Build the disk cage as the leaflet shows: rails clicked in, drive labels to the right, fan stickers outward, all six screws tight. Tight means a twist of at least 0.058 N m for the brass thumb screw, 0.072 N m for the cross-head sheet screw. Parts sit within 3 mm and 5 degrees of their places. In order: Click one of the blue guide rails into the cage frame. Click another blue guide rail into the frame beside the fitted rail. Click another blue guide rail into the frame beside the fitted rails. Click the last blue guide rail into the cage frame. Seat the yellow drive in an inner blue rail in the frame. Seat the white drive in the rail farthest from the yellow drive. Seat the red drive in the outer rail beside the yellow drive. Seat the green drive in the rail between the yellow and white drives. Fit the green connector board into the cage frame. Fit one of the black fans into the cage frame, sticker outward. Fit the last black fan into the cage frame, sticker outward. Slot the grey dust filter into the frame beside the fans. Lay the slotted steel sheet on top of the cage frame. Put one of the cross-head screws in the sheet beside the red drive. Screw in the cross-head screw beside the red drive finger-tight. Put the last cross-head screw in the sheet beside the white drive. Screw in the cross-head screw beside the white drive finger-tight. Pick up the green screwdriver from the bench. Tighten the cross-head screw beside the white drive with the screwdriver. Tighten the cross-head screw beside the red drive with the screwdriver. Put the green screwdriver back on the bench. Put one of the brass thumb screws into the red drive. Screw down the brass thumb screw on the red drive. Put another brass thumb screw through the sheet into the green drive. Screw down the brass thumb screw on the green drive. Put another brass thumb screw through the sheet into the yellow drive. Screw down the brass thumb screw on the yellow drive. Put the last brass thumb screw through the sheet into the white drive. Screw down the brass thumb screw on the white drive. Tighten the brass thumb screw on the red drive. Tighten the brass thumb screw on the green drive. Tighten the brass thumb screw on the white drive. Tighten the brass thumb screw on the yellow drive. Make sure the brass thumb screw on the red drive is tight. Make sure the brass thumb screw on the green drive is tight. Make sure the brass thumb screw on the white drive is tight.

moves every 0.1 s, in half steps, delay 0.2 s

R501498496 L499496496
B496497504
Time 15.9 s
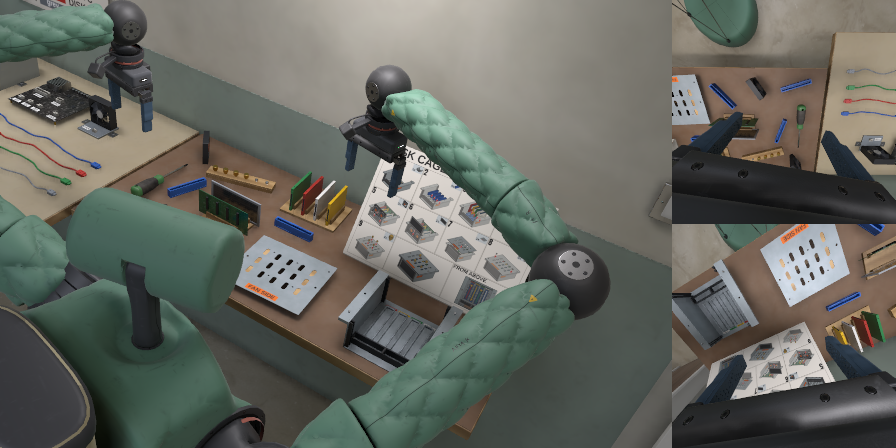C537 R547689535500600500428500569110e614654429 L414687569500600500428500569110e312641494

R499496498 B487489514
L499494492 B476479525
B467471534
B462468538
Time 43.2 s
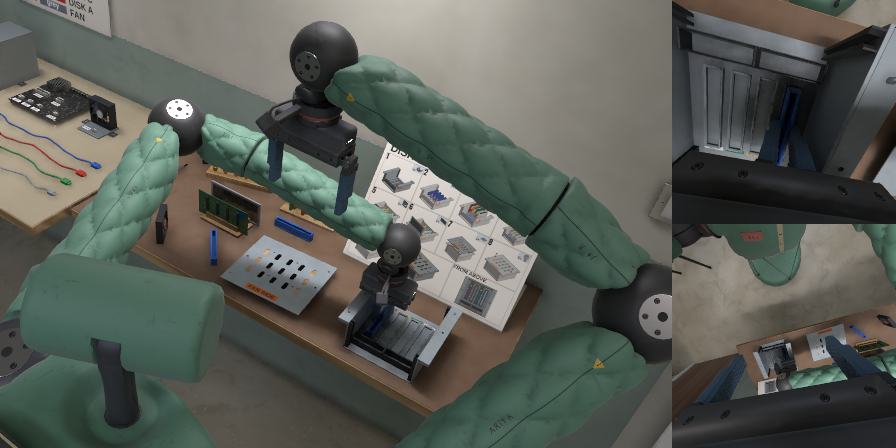C537 R511638447500600500417500555110e610621381 L562754496500600500414500551013e445667532

hold
hold
L498508498
L498496498
L498492498
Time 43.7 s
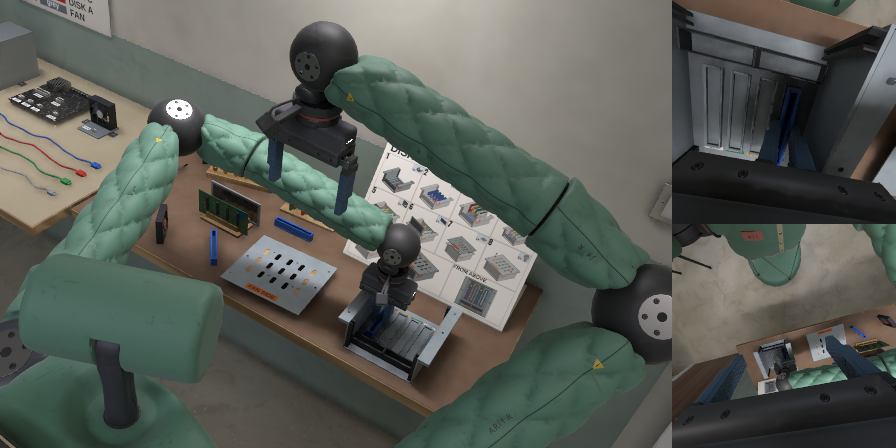C537 R511639447500600500417500555110e610622382 L562754496500600500414500551013e445667532

L498488498
hold
hold
hold
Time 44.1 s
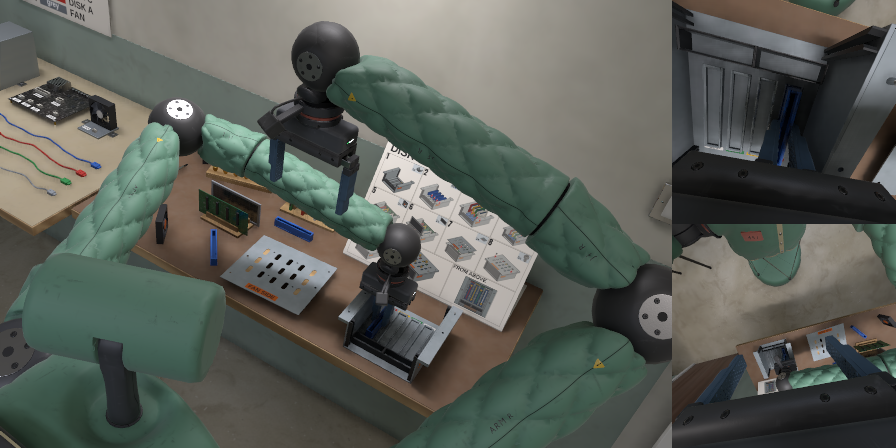C537 R512639447500600500417500555110e610621381 L562753497499600500414500551013e445666532

hold
hold
L498494498
L498496498
L498498498
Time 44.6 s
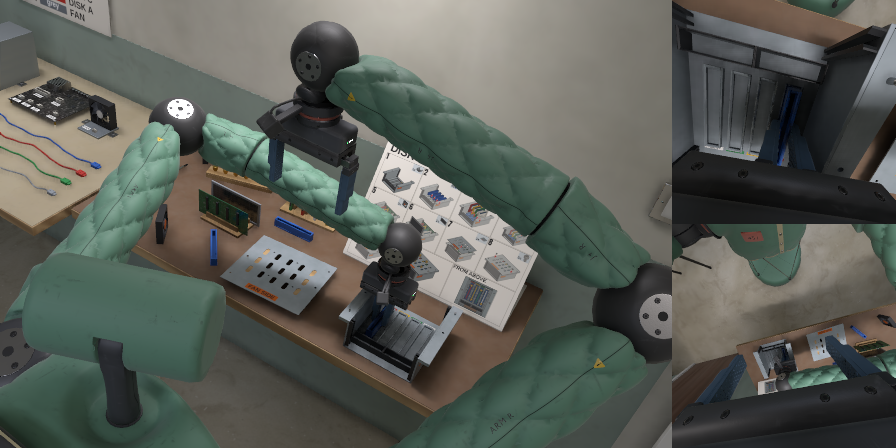C537 R511638447500600500417500555110e610621381 L562753497499600500414499551013e445666532

L500498498
Le506508501
hold
L498496498
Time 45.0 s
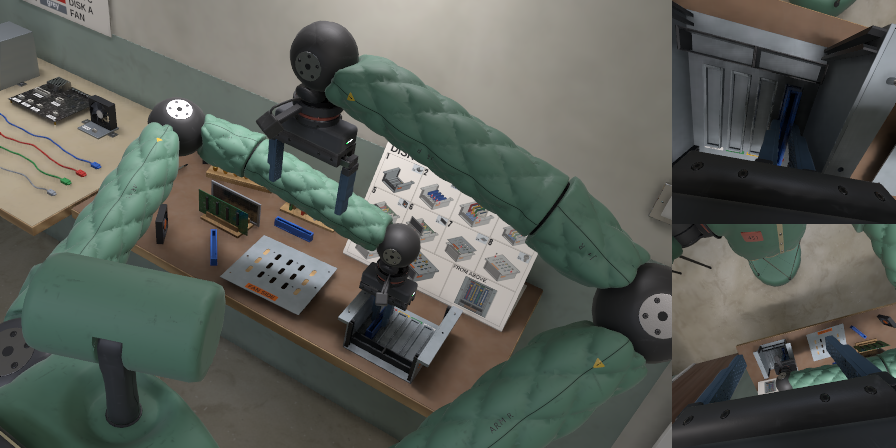C537 R511638447500600500417500555110e610621381 L562754497500600500414500551013e445666532

hold
L498496498498500500510
L498496498498500500508
hold
hold
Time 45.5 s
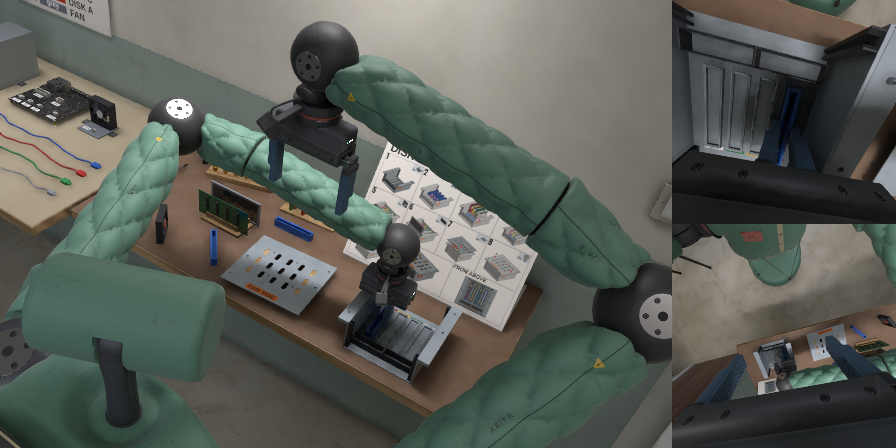C537 R511638447500600500417500555110e610621381 L562754497500600500414500551017e445666532

hold
hold
L498462498
L498424498500498500500e493472493
L494396501502492500500e488454488
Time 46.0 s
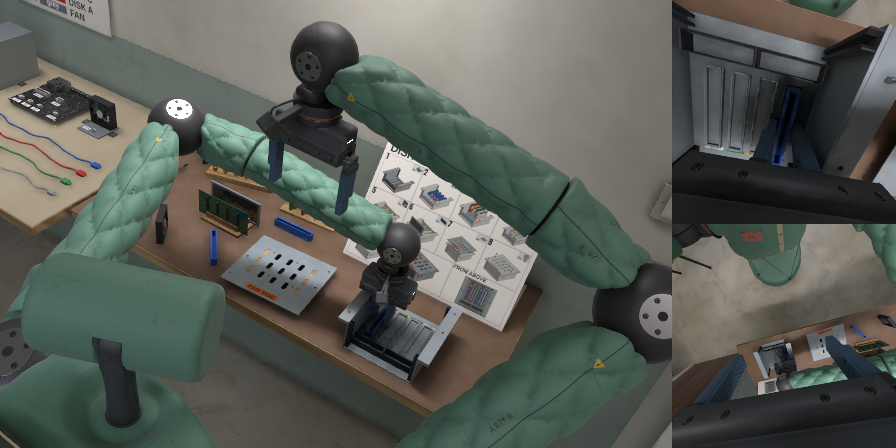C537 R511639447500600500417500555110e610621381 L562753496500600499414500551021e444665532

L485384506500486500500e478452487
L457396521500484500500e449462496
L425418538500482500500e422474504
L402452549500478500500e401490511
